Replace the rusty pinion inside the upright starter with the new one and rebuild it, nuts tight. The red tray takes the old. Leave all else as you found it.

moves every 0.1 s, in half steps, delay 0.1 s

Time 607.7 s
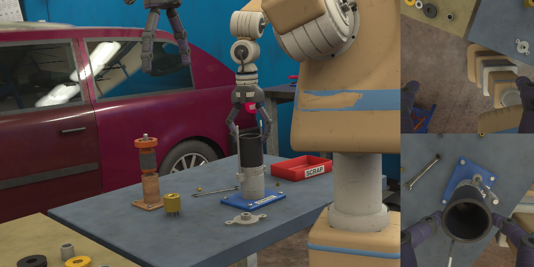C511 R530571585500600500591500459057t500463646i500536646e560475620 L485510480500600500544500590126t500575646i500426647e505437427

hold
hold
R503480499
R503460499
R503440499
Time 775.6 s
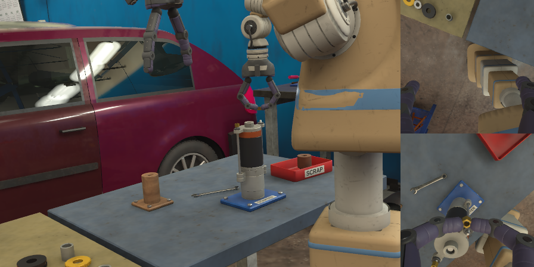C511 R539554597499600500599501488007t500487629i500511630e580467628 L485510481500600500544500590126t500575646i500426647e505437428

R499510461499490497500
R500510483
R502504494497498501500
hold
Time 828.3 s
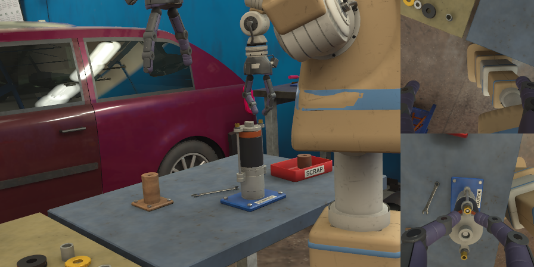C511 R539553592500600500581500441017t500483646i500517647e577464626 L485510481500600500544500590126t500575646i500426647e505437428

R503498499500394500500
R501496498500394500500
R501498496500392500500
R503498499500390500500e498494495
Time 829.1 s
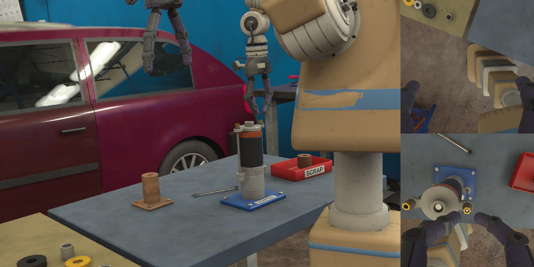C511 R539553592500600500557500582017t500483646i500517647e577462625 L485510481500600500544500590126t500575646i500426647e505437428

R494488492502430501500
R485478484500466500500
R463476466500474500500
R444482448500470500500
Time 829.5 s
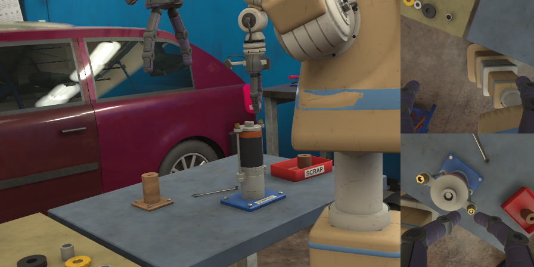C511 R535550589500600500522500598017t500483646i500517647e573459621 L485510482500600500544500590126t500575646i500426647e505437428

R435490439500468500500
R437498439500470500500
R459510460499480502500e455502461
R483520481499492502500
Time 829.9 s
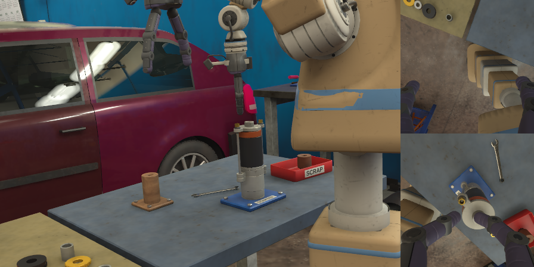C511 R522550577501600501502499600017t500483646i500517647e560458610 L485510481500600500544500590126t500575646i500426647e505437428

R499514497
hold
hold
hold
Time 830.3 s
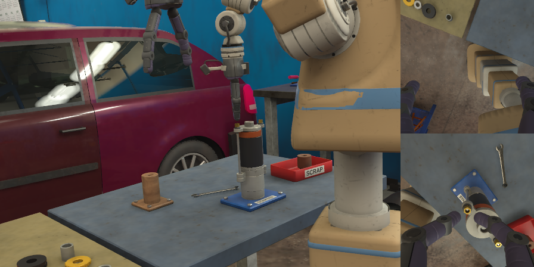C511 R521552577500600500501500600017t500483646i500517647e559459609 L485510481500600500544500590126t500575646i500426647e505437428

R503510499500502500500
R503522499500506500500
R502524501
R504520501
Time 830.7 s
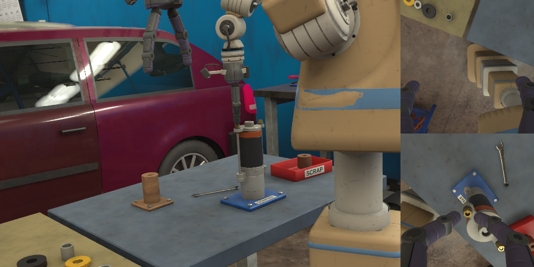C511 R521556577500600500504500600017t500483646i500517647e558462610 L485510481500600500544500590126t500575646i500426647e505437428

R504510499499502502500
hold
R503498499500500500500
R502498501
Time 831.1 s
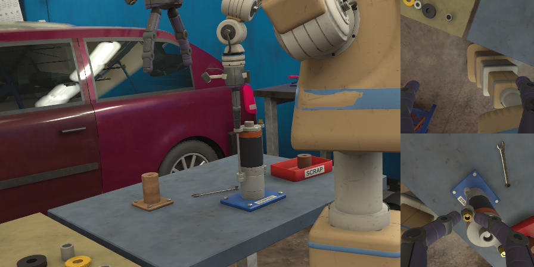C511 R521558577500600500505500600017t500483646i500517647e557463610 L485510481500600500544500590126t500575646i500426647e505437428

hold
Rt500505500i500494500
hold
Rt500506500i500494500
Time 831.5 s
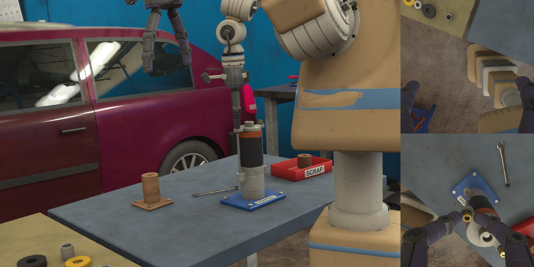C511 R521558577500600500504500600010t500486646i500513647e557463610 L485510481500600500544500590126t500575646i500426647e505437428

Rt500501500i500494500
Rt500503499i500496498
Rt500506497i500491496
R503498499500508500500t500508496i500489494
R503498499500544500500
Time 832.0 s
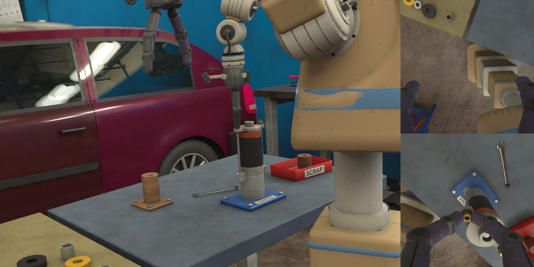C511 R521558577500600500507500600006t500488646i500511647e557463610 L485510481500600500544500590126t500575646i500426647e505437428

R503496499500582500500t500508497i500489495
R503496499500600500500
R504498499500606500500e499510504
R504496499500606500500
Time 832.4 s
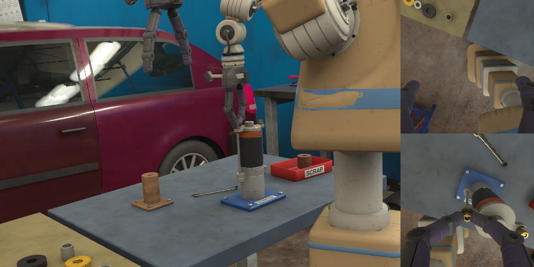C511 R521558577500600500568500574006t500488646i500511647e557465612 L485510481500600500544500590126t500575646i500426647e505437428

R503496499500606500500
R503498499500604500500
R503496499500604500500
R503496499500604500500e497508503
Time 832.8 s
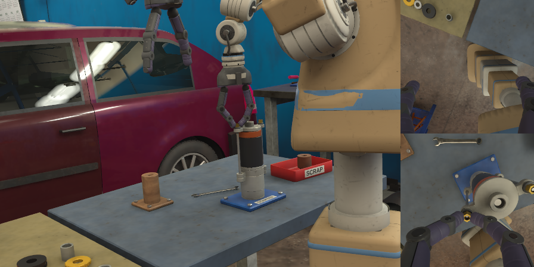C511 R521558577500600500600500505006t500488646i500511647e557468613 L485510481500600500544500590126t500575646i500426647e505437428

R503498499500606500500
R503498499500606500500e500492494
R503496499500606500500
R503496499500606500500
